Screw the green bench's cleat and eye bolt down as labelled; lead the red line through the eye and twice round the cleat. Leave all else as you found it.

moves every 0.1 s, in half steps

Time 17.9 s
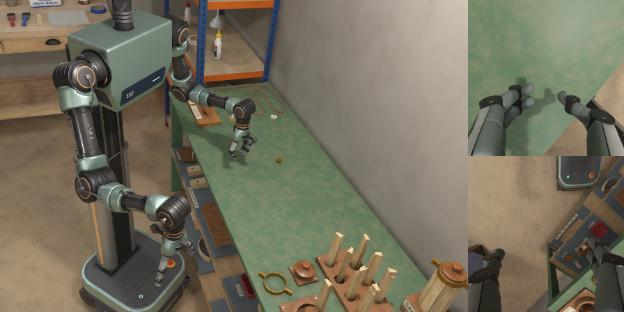C539 R474767445500600501552499586126t500425646i512574647m488574647e410729489 L528789611500600500431500428036t500527645i512474647m488474647e464739659

hold
L500500506
hold
hold
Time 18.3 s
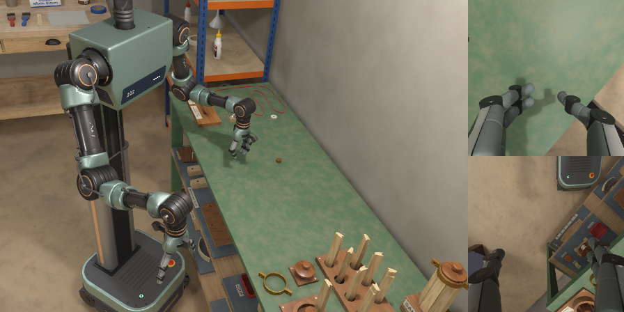C539 R475766446500600500552500586126t500425646i512574647m488574647e411729489 L528790613500600500431500428036t500527645i512474647m488474647e464739660

hold
hold
hold
hold
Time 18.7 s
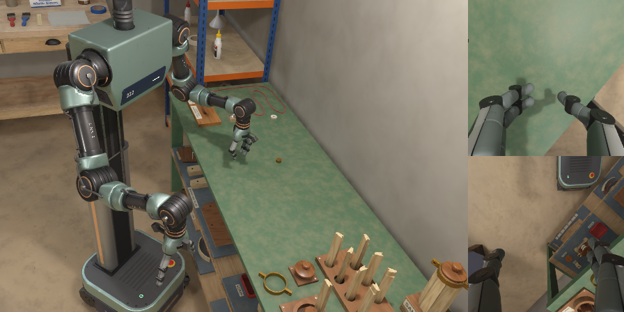C539 R475766446500600500552500586126t500425646i512574647m488574647e411729489 L528790612500600500431500428036t500527645i512474647m488474647e464739659

L510500507500498500500
L527502513500494500500
L543506518500490500500
L557508525500488500500
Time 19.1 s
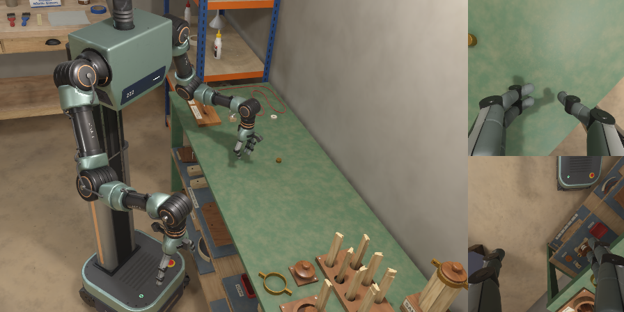C539 R475766446500600500552500586126t500425646i512574647m488574647e411729489 L535791615499600500435500424036t500527645i512474647m488474647e469738661

L574512532500484500500
L584512536500482498500
L588514539500482498500
L590514541500480498500
